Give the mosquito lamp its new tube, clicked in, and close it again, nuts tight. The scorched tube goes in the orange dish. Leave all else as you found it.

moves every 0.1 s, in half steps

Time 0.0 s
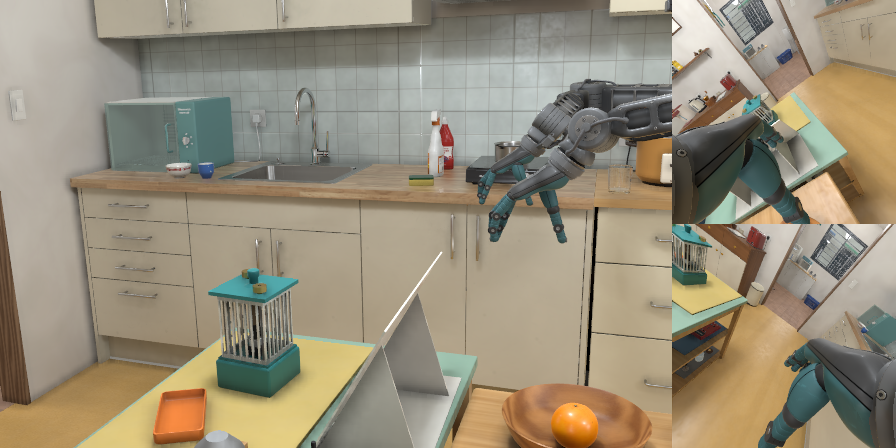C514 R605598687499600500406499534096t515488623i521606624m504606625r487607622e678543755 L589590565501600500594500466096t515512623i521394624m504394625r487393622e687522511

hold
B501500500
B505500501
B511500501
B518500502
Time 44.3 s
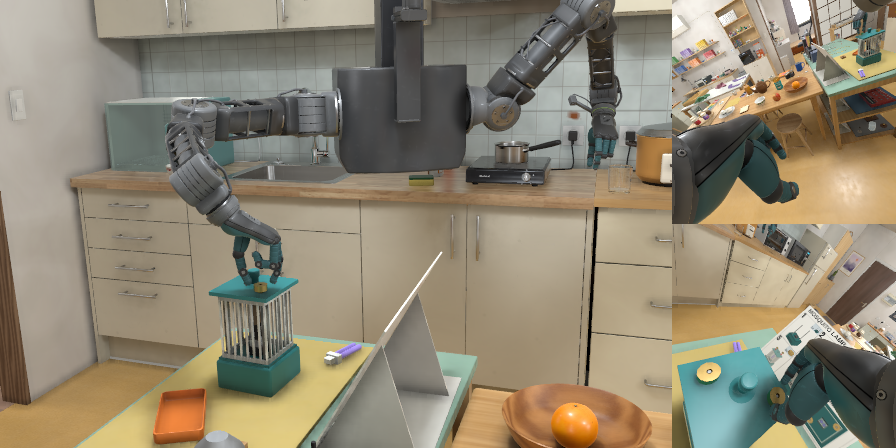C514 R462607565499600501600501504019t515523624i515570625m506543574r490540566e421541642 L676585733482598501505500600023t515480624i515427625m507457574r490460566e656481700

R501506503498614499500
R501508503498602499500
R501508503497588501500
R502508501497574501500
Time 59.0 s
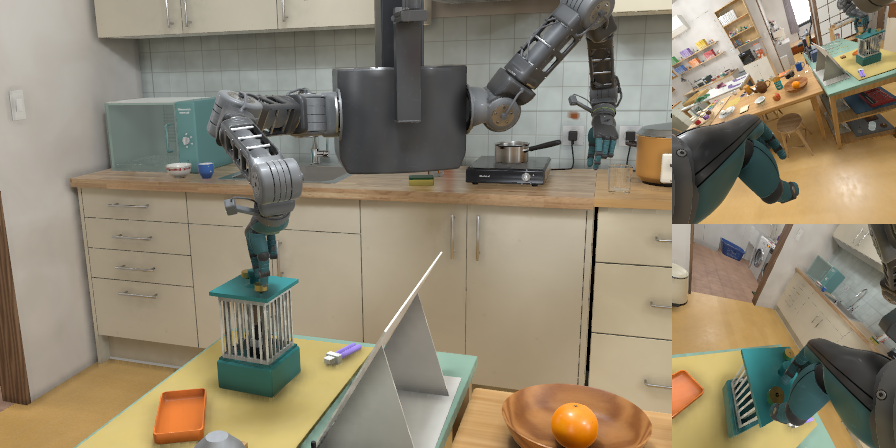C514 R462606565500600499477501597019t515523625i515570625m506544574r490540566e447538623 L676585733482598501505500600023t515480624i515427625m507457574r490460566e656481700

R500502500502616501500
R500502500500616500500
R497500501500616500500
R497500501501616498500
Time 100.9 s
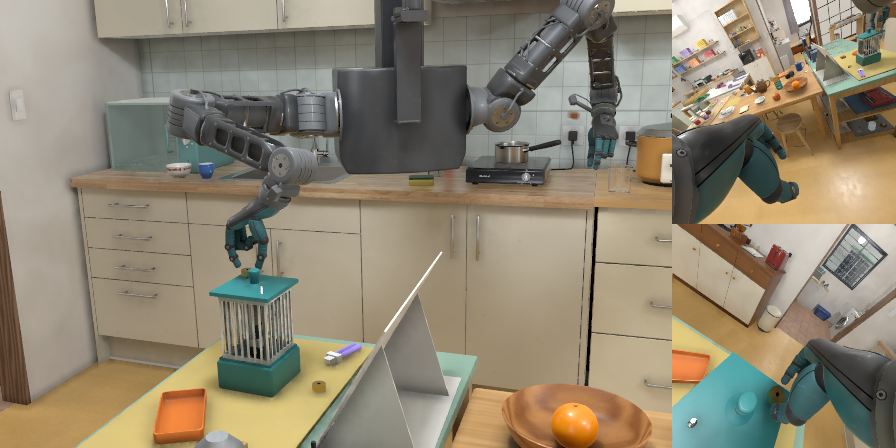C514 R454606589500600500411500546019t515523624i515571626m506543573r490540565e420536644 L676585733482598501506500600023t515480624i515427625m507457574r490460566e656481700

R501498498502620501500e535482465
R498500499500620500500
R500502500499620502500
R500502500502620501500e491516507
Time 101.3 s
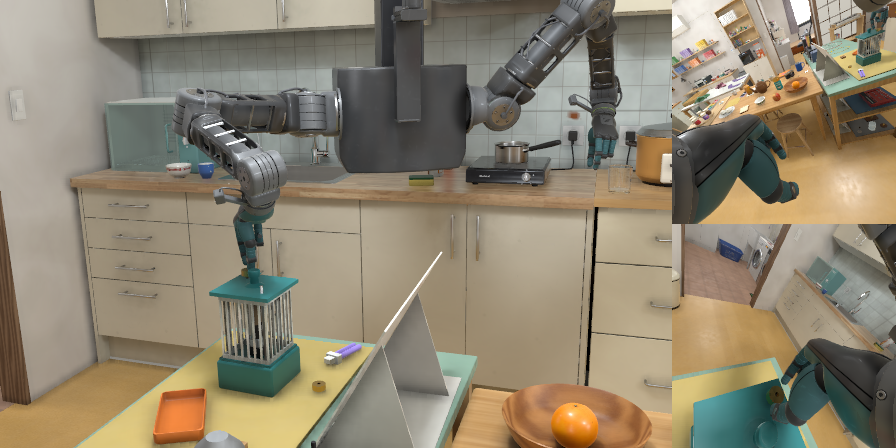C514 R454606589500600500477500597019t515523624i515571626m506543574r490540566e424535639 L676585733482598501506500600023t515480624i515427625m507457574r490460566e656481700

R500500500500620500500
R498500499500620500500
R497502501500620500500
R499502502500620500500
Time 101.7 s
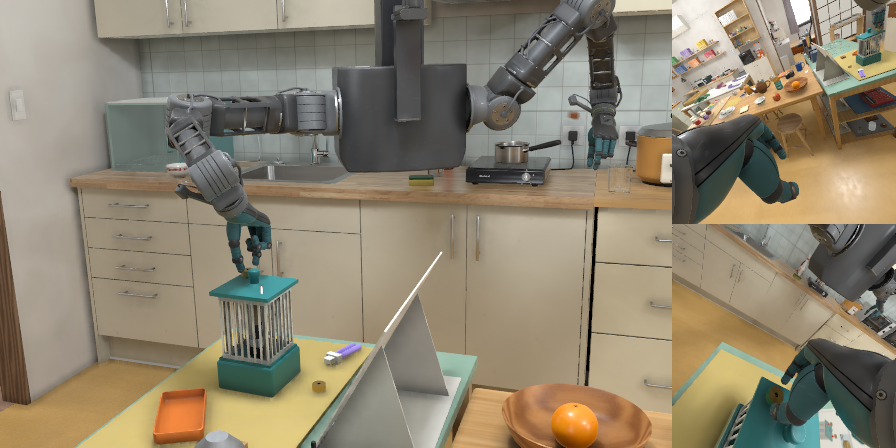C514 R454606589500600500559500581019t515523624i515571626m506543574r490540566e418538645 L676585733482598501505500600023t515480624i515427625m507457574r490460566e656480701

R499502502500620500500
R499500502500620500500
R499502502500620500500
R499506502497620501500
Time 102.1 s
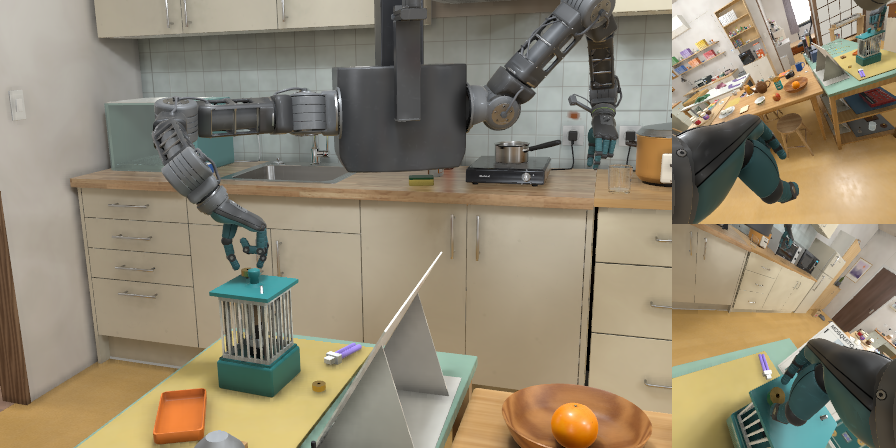C514 R453607589499600501600501508019t515523624i515571626m506543574r490540566e407541663 L676585733482598501505500600023t515480624i515427625m507457574r490460566e656480701

R499508502497614501500
R502510501497606501500
R503508499498586499500
R503504499497548498500
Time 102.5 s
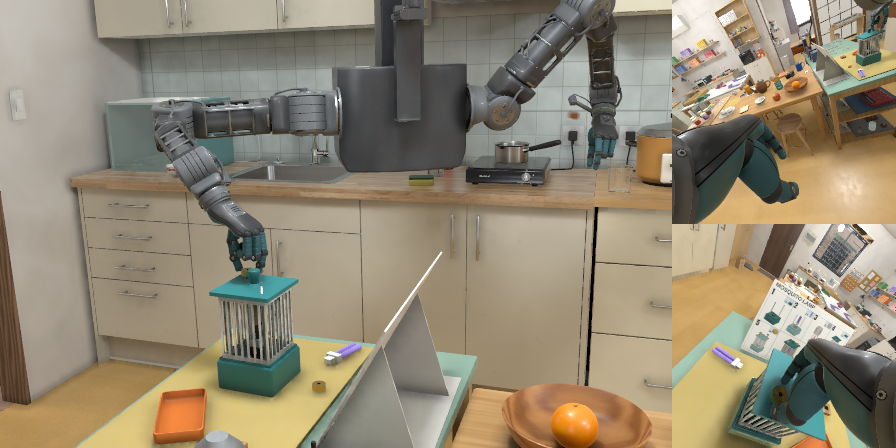C514 R454608589500600501582500443019t515523624i515571626m506543574r490540566e401543680 L676585733482598501505500600023t515480624i515427625m507457574r490460566e656480701

hold
hold
hold
hold
R499506502499500502500t500505500i500494500
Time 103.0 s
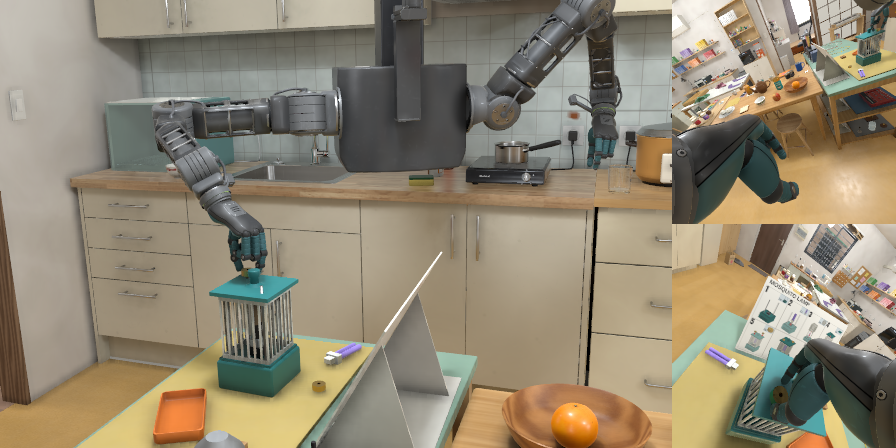C514 R454608589500600500581500442019t515523624i515571626m506543574r490540566e401544682 L676585733482598501505500600023t515480624i515427625m507457574r490460566e656480701

R499510502
R499508502i500494500
Rt500499500i500494500
R500500500502500501500t500502500i500496499
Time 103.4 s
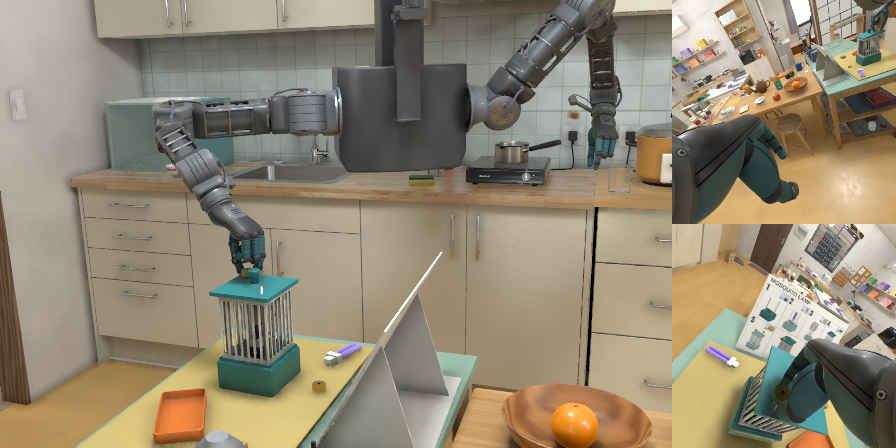C514 R453610589500600500581500442013t515527624i515565626m506543574r490540566e401544682 L676585733482598501505500600023t515480624i515427625m507457574r490460566e656480700

R500500500502494501500t500507498i501492497m500500499r500500499
R500500500500462500500t501513497i502489496m500500497r500500497
R500500500500428500500t500509498i501491498
R500500500500402500500i501490498m500500497r500500497
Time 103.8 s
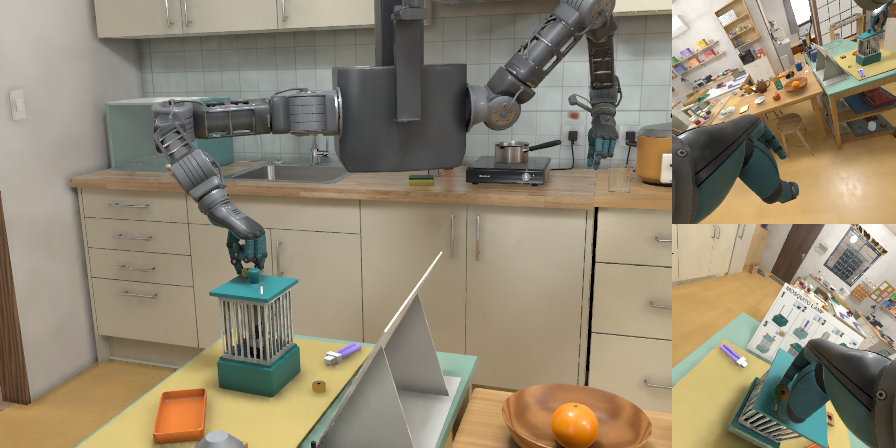C514 R453610589499600500593501464011t515528624i515565625m506543571r490540563e402543677 L676585733482598501505500600023t515480624i515427625m507457574r490460566e656480700

R502500501500388500500t500508498m500500497r500500497e534484404 Le498500499
R502500501501378498500t500510498i502489497m500500497
R503498499500376500500t501512497i502489496m500500497r500500497
R502500501502376501500i502488496m500500497
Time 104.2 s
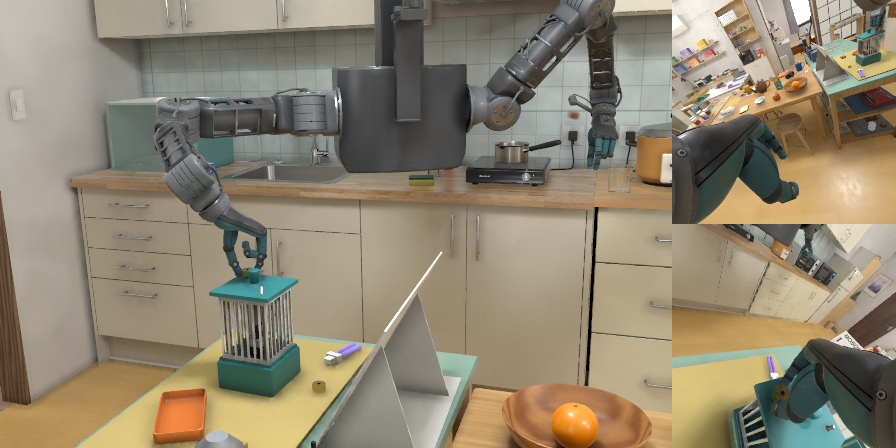C514 R453610589500600499590500544011t515527624i515563625m506544568r490540560e410541657 L676585733482598501506500600023t515480624i515427625m507457574r490460566e656480700

R502500501502374501500t501513496m500500497r500501497e559490412
R502500501502374501500m500500497
R502500501502374501500t500513497r500501498
R502500501502374501500m500501498r500501499e541482459
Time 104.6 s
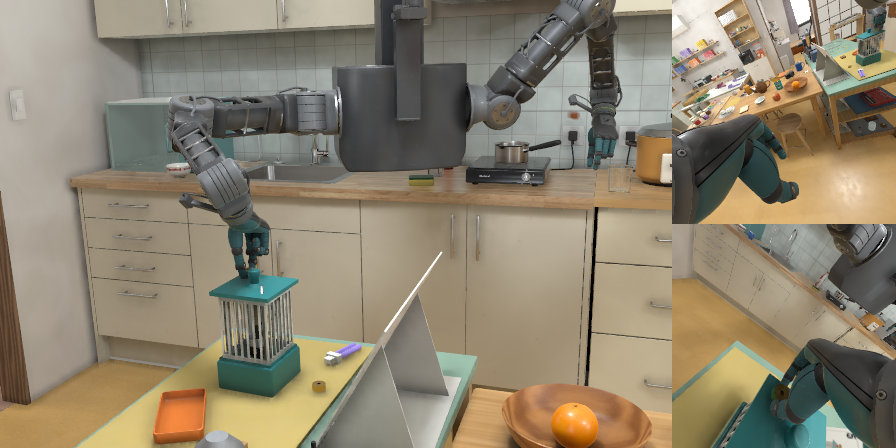C514 R453610589500600500522500597011t517527624i515563625m506544564r490542557e420539642 L676585732482598501506500600023t515480624i515427625m507457574r490460566e657480701

R502500501502374501500
R501498503499374502500
R501500503500374500500
R500500500500374500500
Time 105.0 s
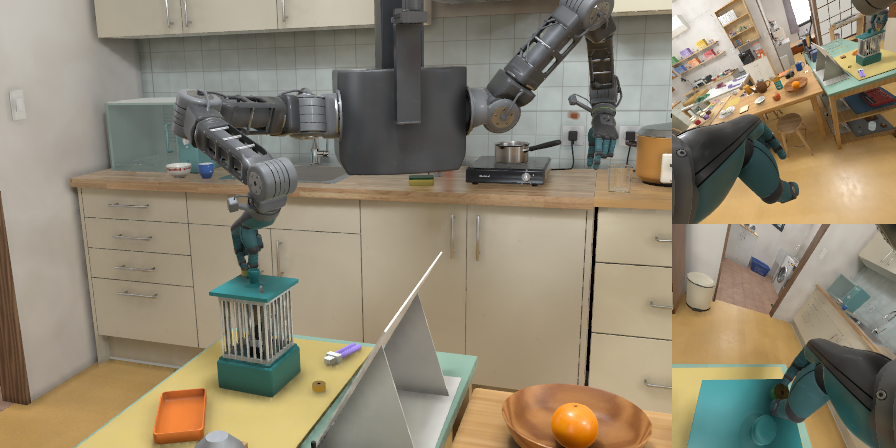C514 R453610589500600500438500579011t517528624i515564625m506545563r490542556e423536640 L676585733482598501505500600023t515480624i515427625m507457574r490460566e655481700

R500500500499376502500t498512497r500501499e479482524
R500500500499398502500
R502500501499442502500
hold
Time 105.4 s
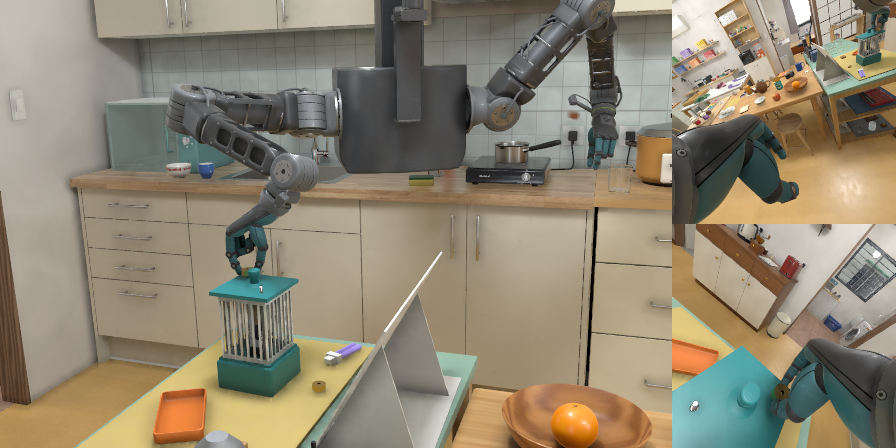C514 R453609589499600500403499522011t516528624i515564625m506545563r490543555e419533644 L676585733482598501505500600023t515480624i515427625m507457574r490460566e656481700

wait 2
R502498501t499507498i501493498
R502496501t500501500i500499500
R502490501t500498500i500502500
R502484501500508500500t500496500i500504500
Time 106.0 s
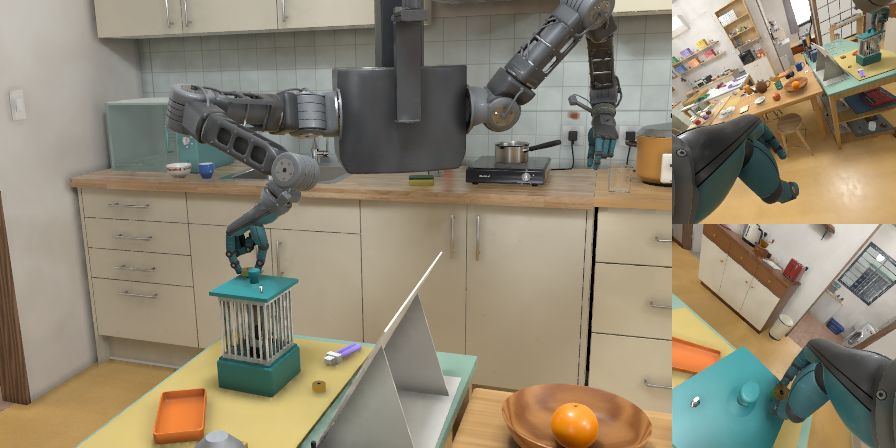C514 R453609589499600500402499521013t517527625i515566626m506545563r490543555e419533644 L676585733482598501505500600023t515480624i515427625m507457574r490460566e656481700

R501484498500544500500t500496500
R501488498498586499500t500497500i500503500m500500501r500499501
R503492499497608501500t499499500i500502500m500499505r500498505e522508474
R502496501499612502500m500498507r500498507e519506479
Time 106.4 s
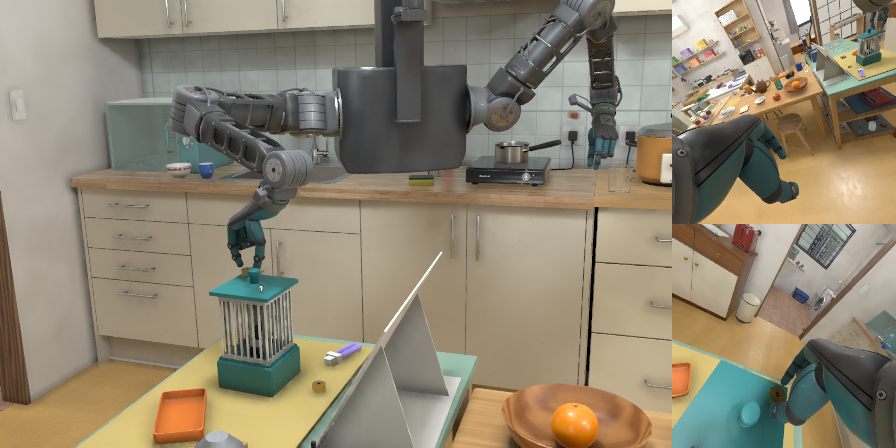C514 R454606589500600500425500566018t516523624i515569625m506544565r490542557e422534641 L676585733482598501506500600023t515480624i515427625m507457574r490460566e656481700

R500502500500612500500m500499507r500498507
R500508500500612500500m500500506r500499505
R500512500500612500500m500501504r500500503
R501514498500606500500m500500502r500500502
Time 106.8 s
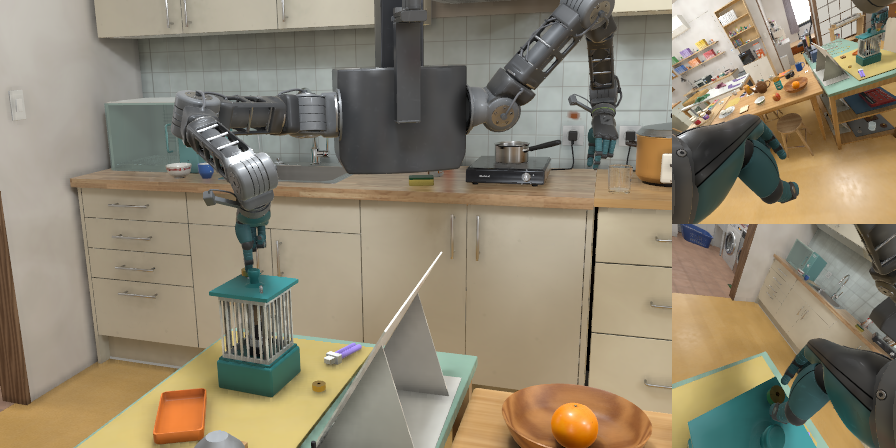C514 R454607589499600500495500600018t516523624i515570625m506543573r490540565e423537640 L676585733482598501505500600023t515480624i515427625m507457574r490460566e656481700

R500508500500568500500m500500501
R499504502500528500500m500500501r500500501
hold
hold
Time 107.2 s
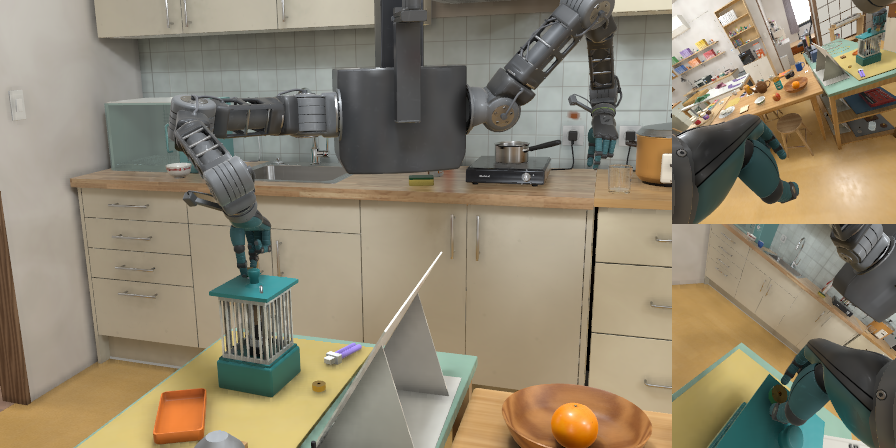C514 R454609590499600500526500597018t516523624i515570625m506543574r490540566e420539643 L676585733482598501505500600023t515480624i515427625m507457574r490460566e656481700

hold
R497504498t500505500i500495500
R495506497501498498500
R497506498t500505500i500495500
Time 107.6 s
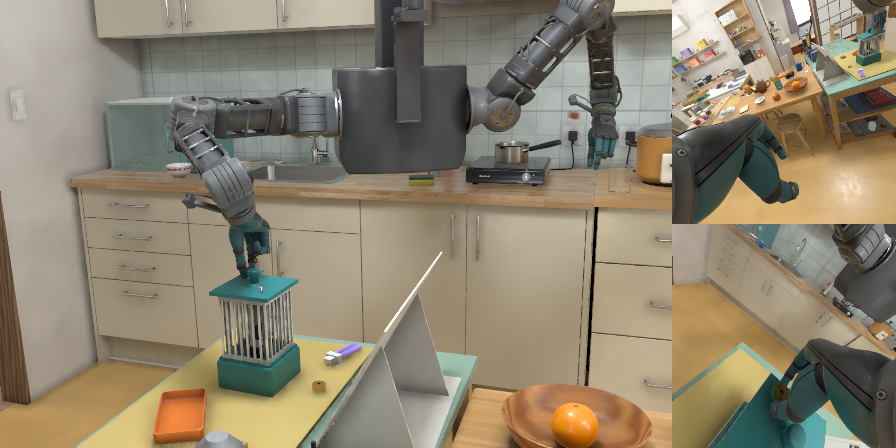C514 R453609589500600500525500597013t516527625i515566626m506543574r490540566e420539642 L676585733482598501505500600023t515480624i515427625m507457574r490460566e656481700

Rt499505500i500495500
Rt500502499i500497499
R500500500500492500500t500506498i501493498m500500498r500500498
R500502500498454499500i501493498m500500497r500500497e514490485
R500500500498410499500t500507498i501492498m500500497
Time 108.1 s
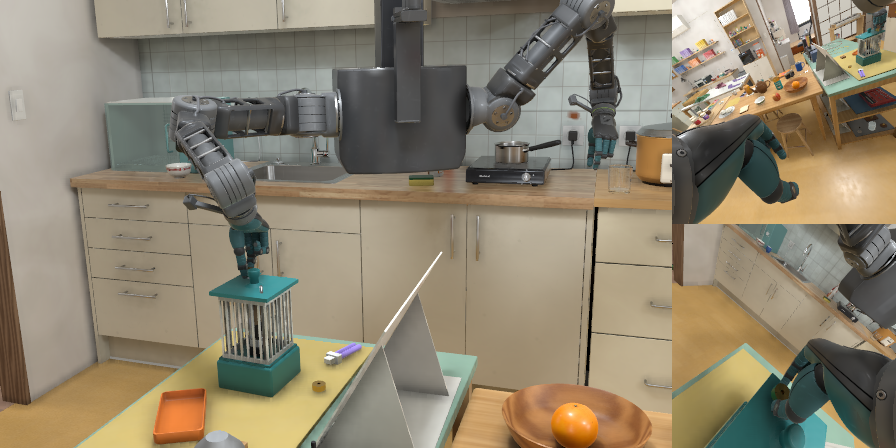C514 R453610589500600500513500599011t515528624i515565625m506543572r490540564e422539641 L676585733482598501505500600023t515480624i515427625m507457574r490460566e656481700

R500500500500386500500m500500497r500500497
R498500499500380500500m500500497r500500497
R498500499500380500500m500500497e496480507
R497500501500380500500m500500497r500500497
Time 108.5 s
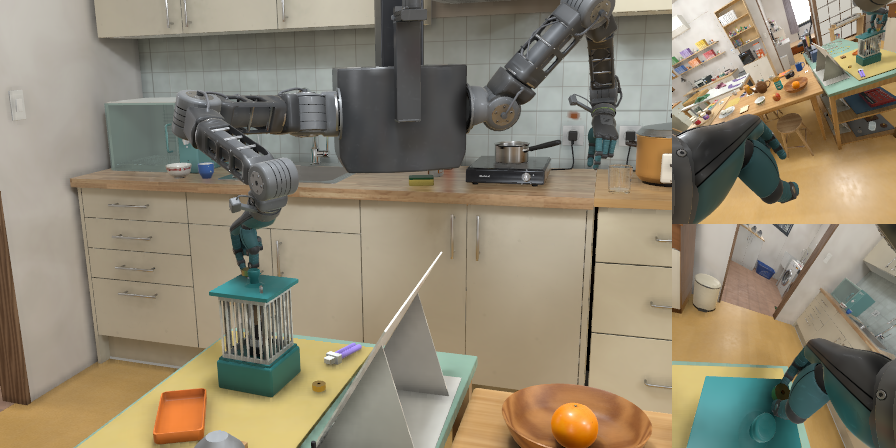C514 R453609589501600500435500576011t515528624i515565625m507543569r490540561e423536640 L676585733482598501506500600023t515480624i515427625m507457574r490460566e656481700

R498500499500380500500
R497500498498386499500t501507499m500500497r500501498
R498498499498412499500e471490537
R498496499500438500500
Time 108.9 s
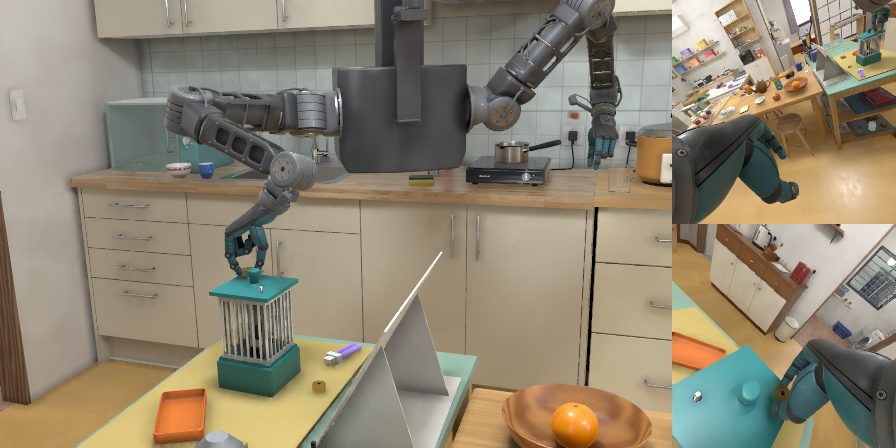C514 R453609589501600500400501509011t515527624i515564625m507544565r490541558e418533647 L676585733482598501505500600023t515480624i515427625m507457574r490460566e656481700

R498494499500454500500i501495499m500501499r500501499
R498492499500458500500
R498490499500458500500
R498490499498456499500
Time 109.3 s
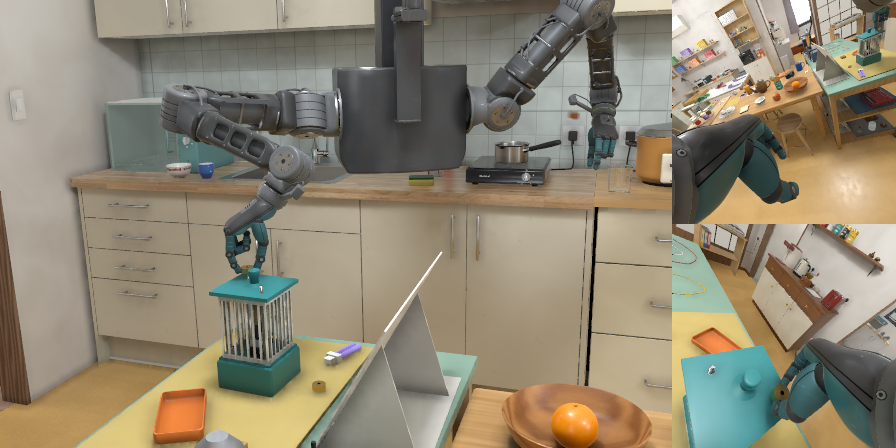C514 R453608589500600501403500477012t515528624i516564625m507544564r490542557e413533652 L676585733482598501505500600023t515480624i515427625m507457574r490460566e656481700

R498488499498456499500
R498488499500460500500
R498492499500474500500
hold
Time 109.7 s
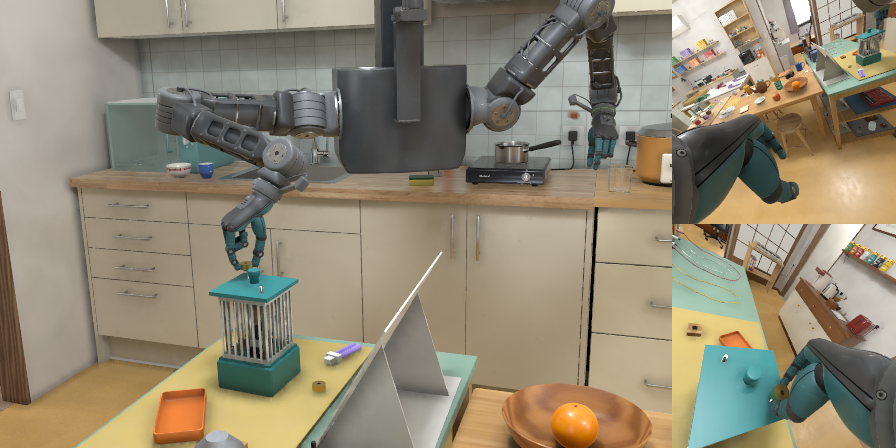C514 R453606589500600500412500452011t515528624i516564625m507544564r490542557e409535659 L676585733482598501505500600023t515480624i515427625m507457574r490460566e656481700

hold
hold
hold
hold
R525484517500516500500
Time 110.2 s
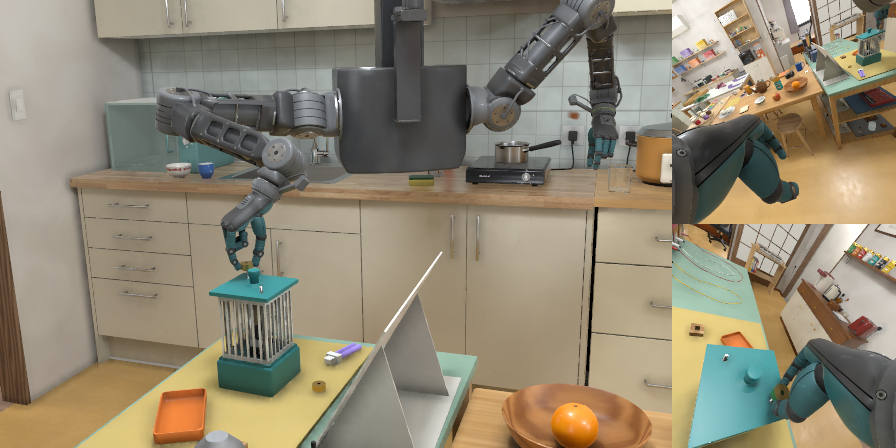C514 R453606589500600500413500451011t515528624i516564625m507544564r490542557e409535660 L676585733482598501505500600023t515480624i515427625m507457574r490460566e656481700

R553472536500534500500
R582490551499550502500
R594522560502558501500t502507498
R593556562502556501500
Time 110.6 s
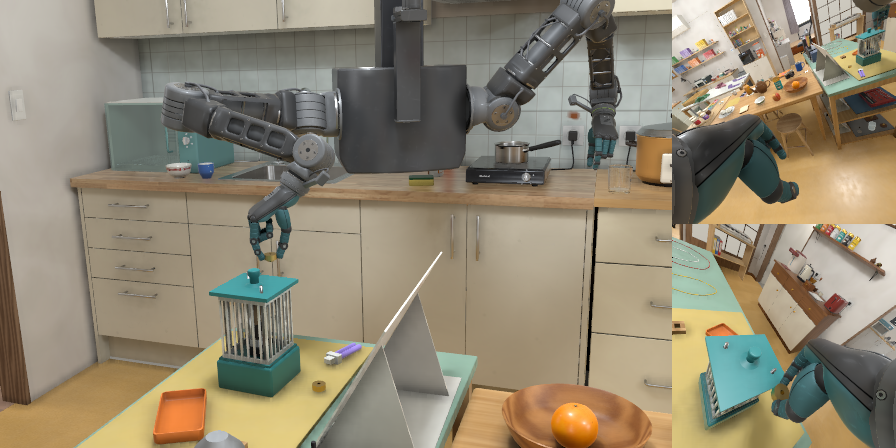C514 R467605598500600500402500480011t515528624i516565625m507544564r490542557e417532647 L676585733482598501505500600023t515480624i515427625m507457574r490460566e656481700

R580580554502550501500
R554604539502534501500
R530618520500520500500e544548457
R511626509e537550469 Le500502500
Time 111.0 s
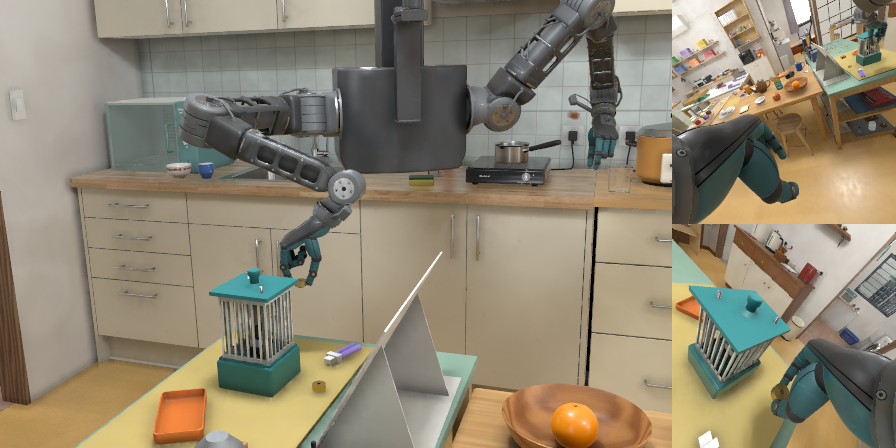C514 R479625606500600500400500506011t516528624i516565625m507544564r490542557e430540634 L676585733482598501506500600023t515480624i515427625m507457574r490460566e656481700

R504628505e533556475
R501628503e537558477
R501624503
R500600500
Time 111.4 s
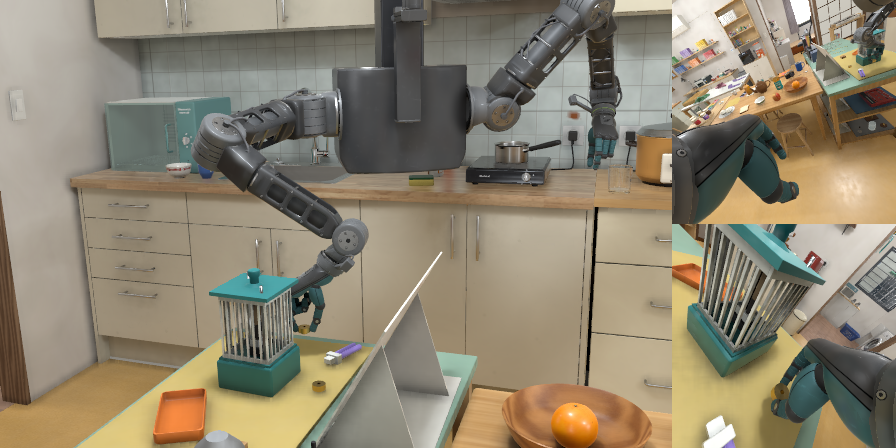C514 R479651606500600500400500507011t516529624i516565625m507544564r490542557e437552629 L676585733482598501505500600023t515480624i515427625m507457574r490460566e656481700

R500568500
R498536499
R500518500
hold
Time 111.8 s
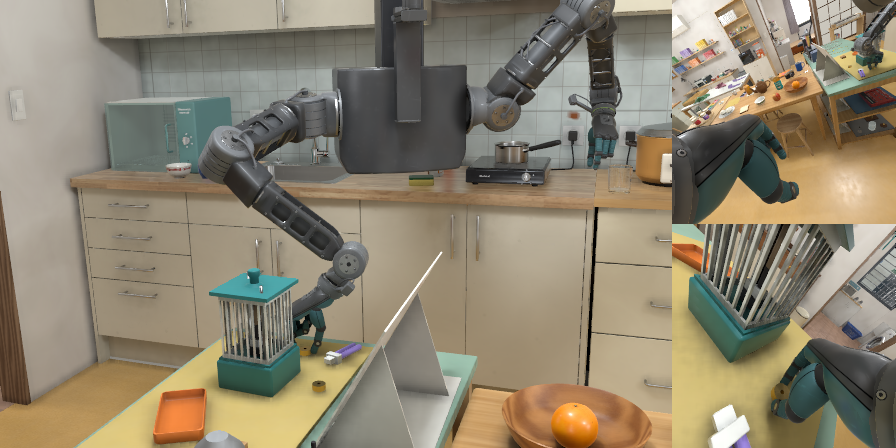C514 R479661606500600500400500507011t516528624i516565625m507544564r490542557e440557628 L676585733482598501505500600023t515480624i515427625m507457574r490460566e656481700

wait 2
Rt500505499i500495499
R500500500t500502500i500498500
Rt500499500i500501500
R499492502t500497500i500503500
R500446500t500495500i500505500
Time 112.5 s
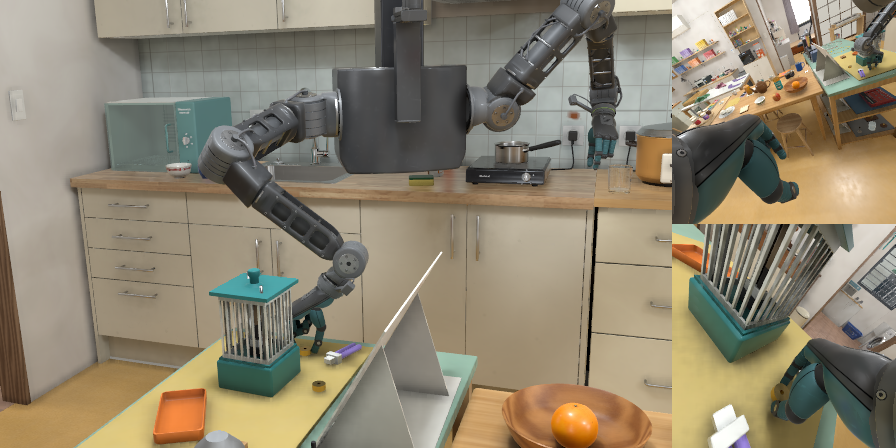C514 R479660607500600500400500507015t516526624i515567626m507544564r490542557e440557628 L676585733482598501505500600023t515480624i515427625m507457574r490460566e656481700

R498396499t500494500i500506500m500499504r500499504
R498368496t500496500m500499507r500499505
R498366499m500499507r500498506
R501366498m500500505r500499505
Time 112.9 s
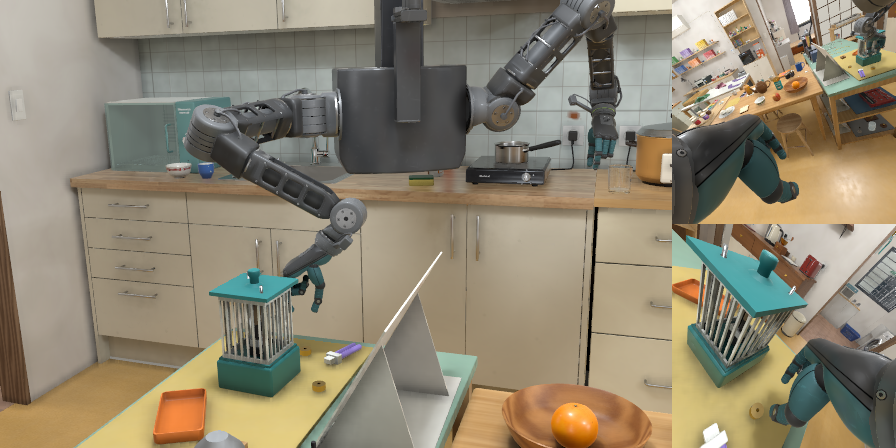C514 R479633606500600499400500507021t516522624i515572626m507543571r490540563e432546632 L676585733482598501505500600023t515480624i515427625m507457574r490460566e656481700

R497368494502502501500m499500503e470438524
R482374475502510501500r500500502e474442524
R466386455502516501500m500500501
R447414429502526501500
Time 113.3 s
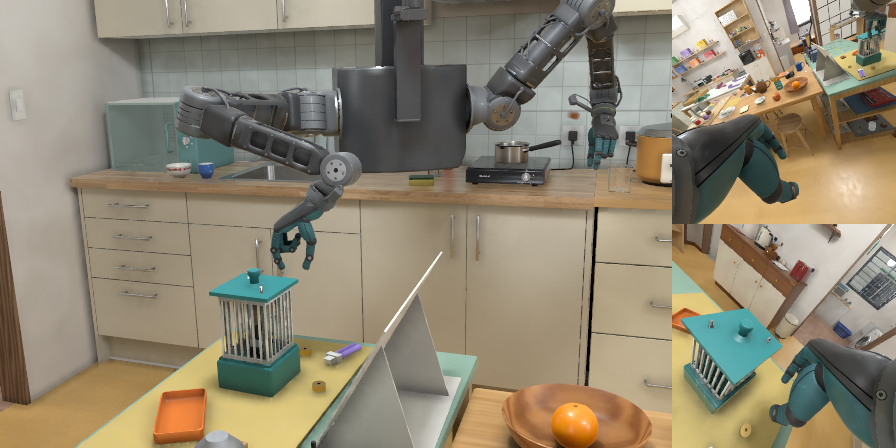C514 R474609600500600500401500515021t516521624i515573626m506543573r490540566e427534637 L676585733482598501505500600023t515480624i515427625m507457574r490460566e656480700

R434440412500532500500e497464510
R429460404500534500500e512468495
R433470409500532500500
R449482433500524500500
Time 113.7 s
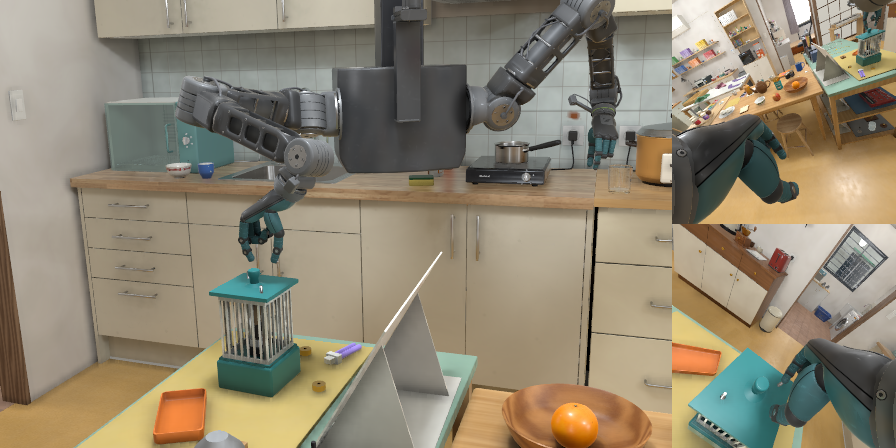C514 R460601582501600501407501538021t516521624i515573626m507543574r490540566e427529637 L676585733482598501505500600023t515480624i515427625m507457574r490460566e656481700

R467490457499514502500
R486496480499506502500
hold
hold
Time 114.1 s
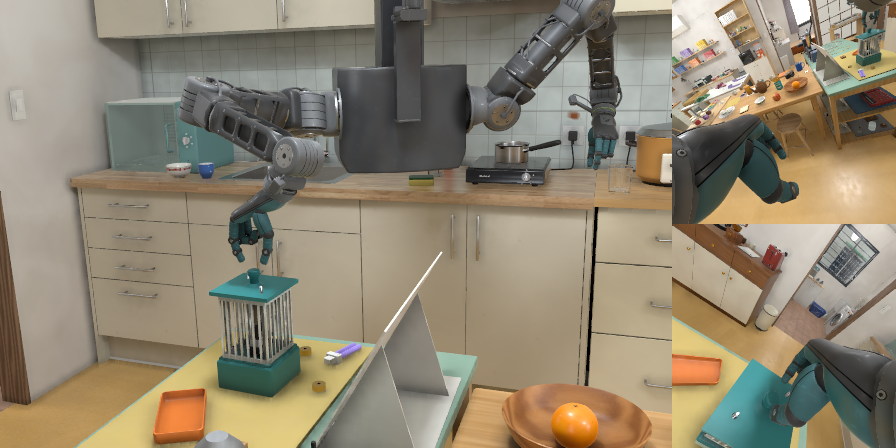C514 R458600578500600501409500541021t516521624i515573626m507543574r490540566e429529636 L676585733482598501505500600023t515480624i515427625m507457574r490460566e656481700

R500500500
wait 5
R501500498
hold
hold
hold
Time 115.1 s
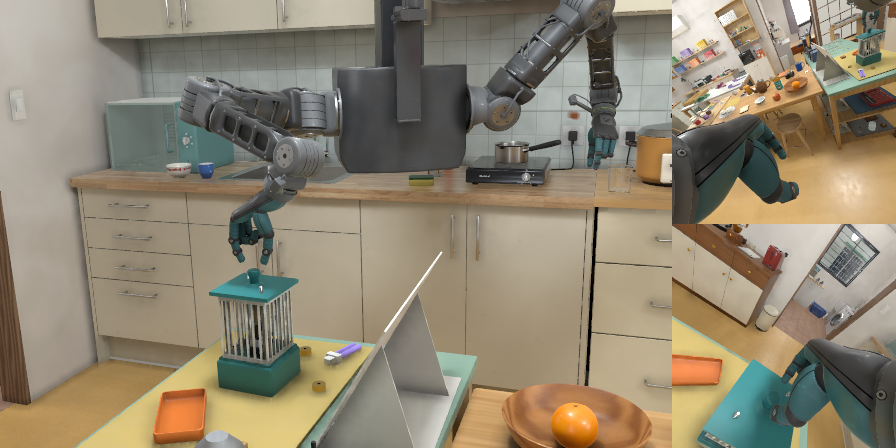C514 R458600577500600500409500541021t516521624i515573626m507543574r490540566e429529635 L676585733482598501505500600023t515480624i515427625m507457574r490460566e656481700

R501520498
R502540497
R501544498
R500532500
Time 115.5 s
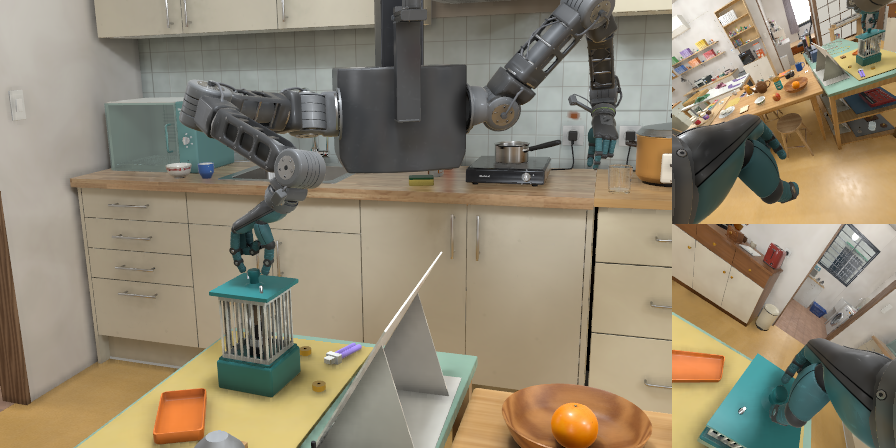C514 R458606577500600500409500541021t516521624i515573626m507543574r490540566e430532634 L676585733482598501505500600023t515480624i515427625m507457574r490460566e656481700

R500522500
R500514500
hold
hold
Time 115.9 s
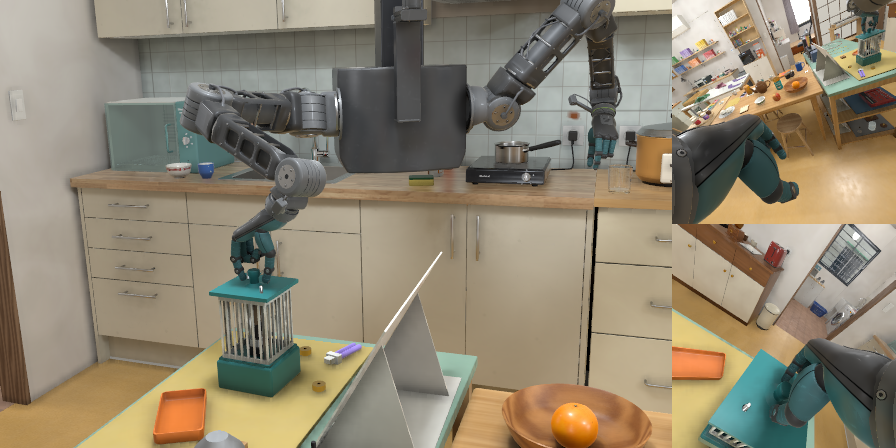C514 R458609577500600500409500541021t516521624i515573626m507543574r490540566e430533634 L676585733482598501505500600023t515480624i515427625m507457574r490460566e656481700

hold
R500502500t500504500i500494500
hold
Rt499504500i499494500
Rt499504500i500494499
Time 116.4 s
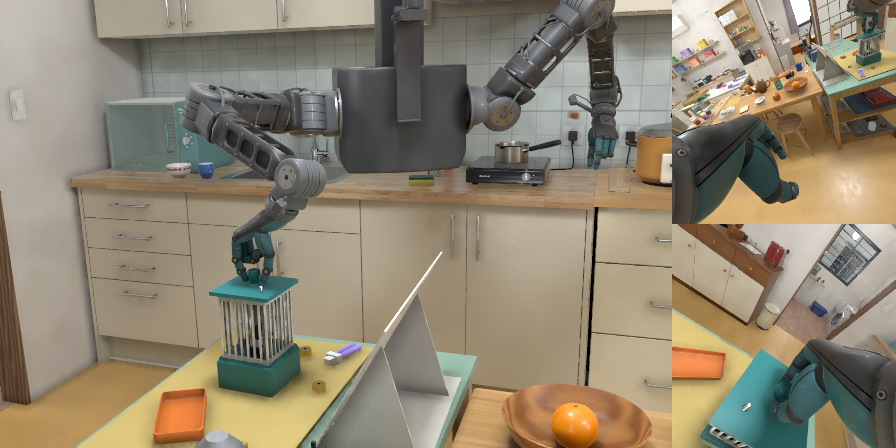C514 R458609577500600500409500541014t515526624i515567626m507543574r490540566e430533634 L676585733482598501505500600023t515480624i515427625m507457574r490460566e656481700

Ri500494500
Rt500504500i501494500
Rt500504500i500501500
Rt500504500
